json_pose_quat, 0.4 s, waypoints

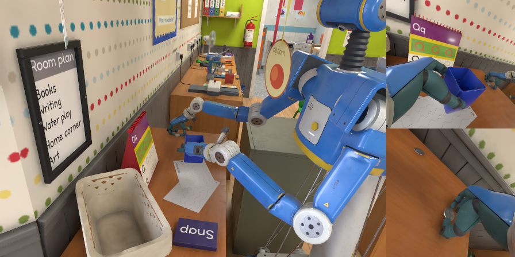R 621 -482 -4, 0 1 -100, 99 -15 0, 19, tips 16 20 106, 18 65 107, 6 44 74. L 531 -100 132, 0 -87 -50, -100 0 0, 78, tips 14 0 125, 20 -94 127, 4 -91 126. Base. Camera 565 832 642, -2 -91 -41, -100 0 6
{"right": {"position": [0.621, -0.482, -0.004], "rotation": [0.002, -0.758, -0.652, -0.001], "gripper": 0.019, "thumb": [0.016, 0.020, 0.106], "index": [0.018, 0.065, 0.107], "middle": [0.006, 0.044, 0.074]}, "left": {"position": [0.531, -0.100, 0.132], "rotation": [0.356, 0.612, -0.611, 0.353], "gripper": 0.078, "thumb": [0.014, 0.000, 0.125], "index": [0.020, -0.094, 0.127], "middle": [0.004, -0.091, 0.126]}, "base": [0.000, 0.000, 0.000]}

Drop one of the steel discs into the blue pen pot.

{"right": {"position": [0.619, -0.482, -0.006], "rotation": [0.003, -0.758, -0.652, 0.000], "gripper": 0.017, "thumb": [0.017, 0.019, 0.107], "index": [0.019, 0.057, 0.108]}, "left": {"gripper": 0.063, "thumb": [0.015, -0.014, 0.126], "index": [0.020, -0.089, 0.128], "middle": [0.005, -0.081, 0.125]}, "base": [0.000, 0.000, 0.001]}
